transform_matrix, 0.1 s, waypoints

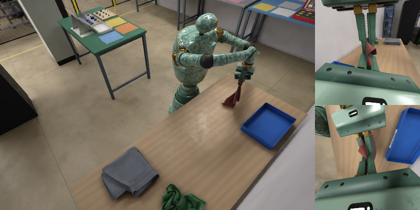R 509 -62 1106, -1 -2 -100, 94 33 -1, 4. L 513 -65 1079, 32 -95 0, -91 -31 -29, 6. Base. Camera 845 -1130 1975, -52 42 -75, 68 73 -6
right matrix: -0.328 0.945 -0.008 0.509 0.945 0.327 -0.021 -0.062 -0.017 -0.014 -1.000 1.106; gripper: 0.004
left matrix: -0.272 -0.907 0.321 0.513 -0.092 -0.308 -0.947 -0.065 0.958 -0.287 0.000 1.079; gripper: 0.006
base: 0.000 0.000 0.000

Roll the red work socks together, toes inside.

right matrix: -0.333 0.943 -0.003 0.511 0.943 0.332 -0.012 -0.062 -0.011 -0.007 -1.000 1.107; gripper: 0.013
left matrix: -0.272 -0.911 0.310 0.510 -0.089 -0.297 -0.951 -0.068 0.958 -0.286 0.000 1.079; gripper: 0.000
base: 0.000 0.001 0.000
